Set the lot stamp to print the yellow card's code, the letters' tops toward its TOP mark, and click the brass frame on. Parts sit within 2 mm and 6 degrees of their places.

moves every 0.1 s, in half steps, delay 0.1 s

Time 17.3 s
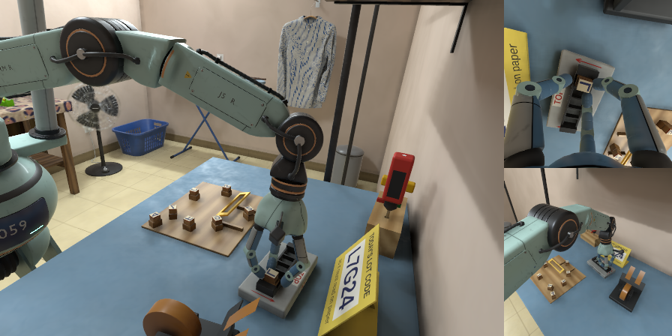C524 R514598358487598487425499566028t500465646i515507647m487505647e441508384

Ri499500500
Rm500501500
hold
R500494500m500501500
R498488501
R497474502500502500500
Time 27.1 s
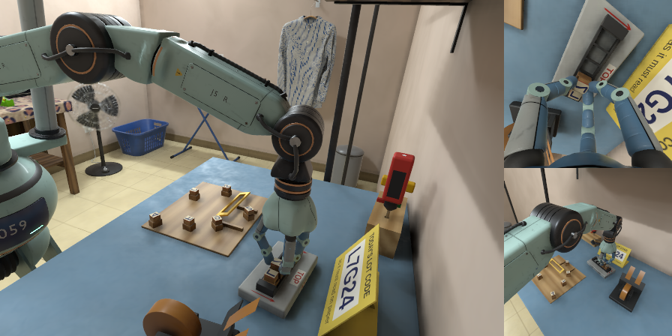C524 R520596360499600501586501450013t500473648i508504647m493505647e440508380

R502510499
R500506500
R500504500
hold
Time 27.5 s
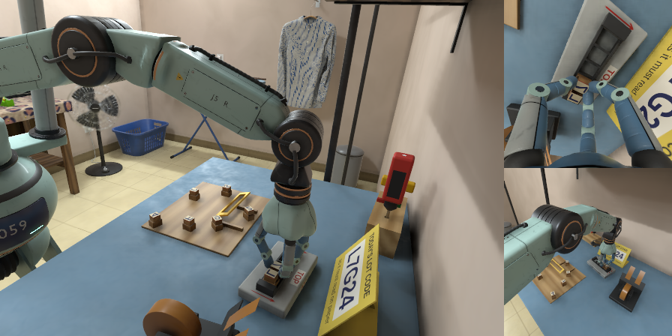C524 R520597360499600501586501450013t500473648i508505647m493505647e440508380

hold
Rt500492500i504502500m496502500
Rt500494499
Rt500495498
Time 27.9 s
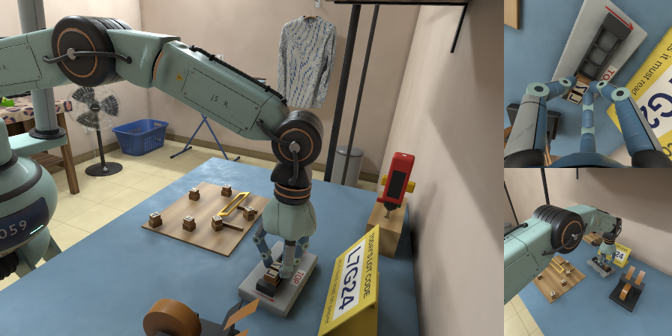C524 R520597360499600501586501450019t500469648i509505647m491505647e440508380

Rt500493499i504502500m496502500
Rt500494500i503502500m496503500
Rt500496501i502501500m497502500
Rt500500501m499501500
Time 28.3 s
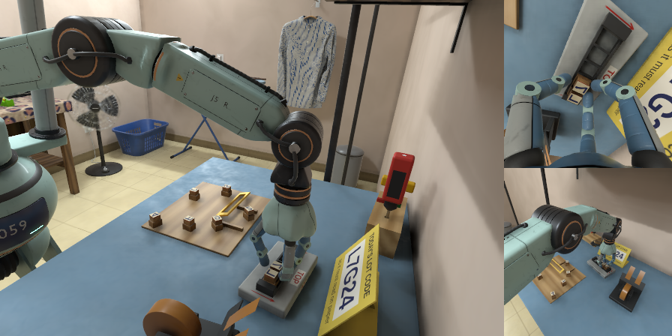C524 R520597360499600501586501450030t500462647i513508647m487508647e440508380

Rt500501500
Rt500502500
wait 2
R500494500
R500486500
R499472503
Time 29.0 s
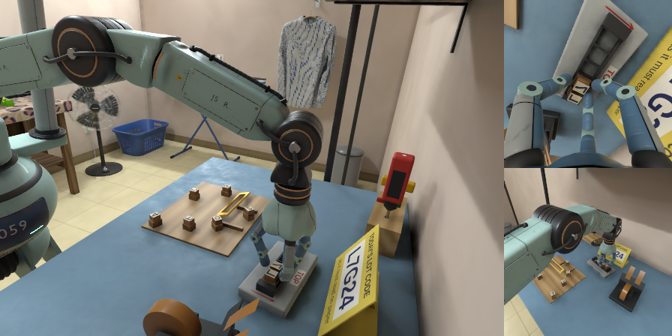C524 R520596360499600501586501450028t500465647i513507647m487508647e440508380

R493462508500502500500
R481460523500508500500
R466466538502514499500
R449480559502522499500
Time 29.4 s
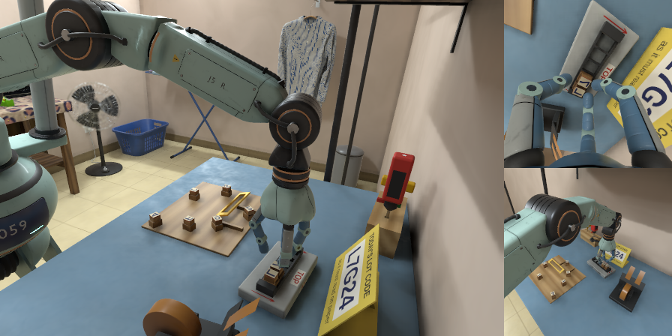C524 R517589363500600501584501446028t500465647i513507647m487508647e436495383

R434492577501528497500
R425498587502532496500
R423500591503532498500
R422500589503532498500
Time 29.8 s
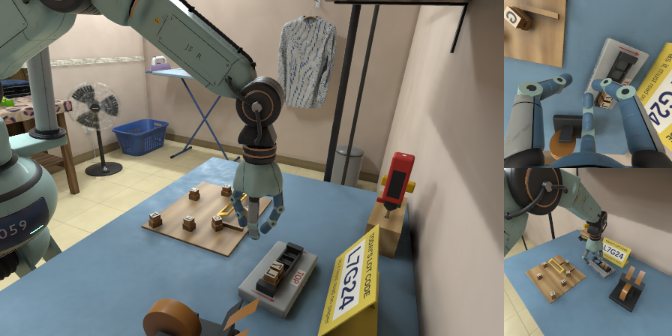C524 R503587380503600502571499429028t500465647i513507647m487508647e427476391

R425502587503530498500
R438508573504526500500
R451514556504520500500
R471524533503512501500
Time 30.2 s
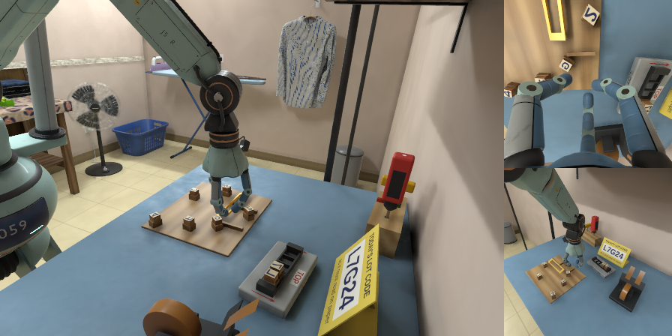C524 R488588398506600503554499416028t500465647i513507647m487508647e420467398

R486528515502506499500
R496522505
R500512500
R500506500
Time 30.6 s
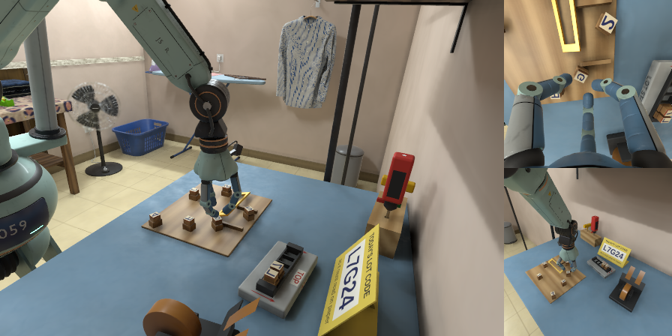C524 R486593401506600503550499414028t500465647i513507647m487508647e421468398

hold
hold
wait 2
R501506502501498502500
R500516504
